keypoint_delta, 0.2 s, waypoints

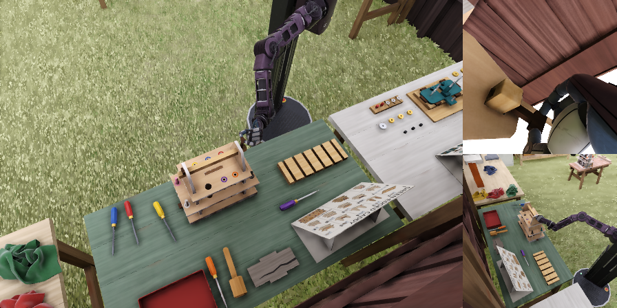R 52 948 604, -86 -18 -47, 50 -28 -82, 10, tips 14 23 91, 14 55 92, 5 37 53, -9 36 47, -18 35 43. Base. Camera 1300, 1 87 50, 100 -1 0

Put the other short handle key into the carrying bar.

R500501504506497492496503509t501520487i505478486m500500501r500500500l500500500 B500500500
